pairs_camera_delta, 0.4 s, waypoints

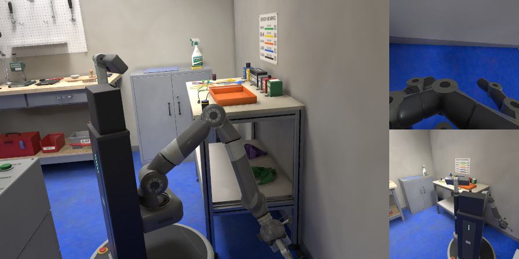R 390 533 1328, 51 83 -21, -19 -13 -97, 80, tips 0 -47 171, 30 -49 56, 0 57 178, -30 -50 54. Base. Camera 1274, -8 -95 -30

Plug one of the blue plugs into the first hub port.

position x=+14 y=+44 z=+149 rotation rx=+8.8 ry=-10.7 rz=-7.0 grip=-1 thumb thumb_x=+0 thumb_y=+0 thumb_z=+0 index index_x=+0 index_y=+38 index_z=-28 middle middle_x=+0 middle_y=+0 middle_z=+0 ring ring_x=+0 ring_y=+38 ring_z=-30 | base forward=+0 left=+0 turn_left=+0.0
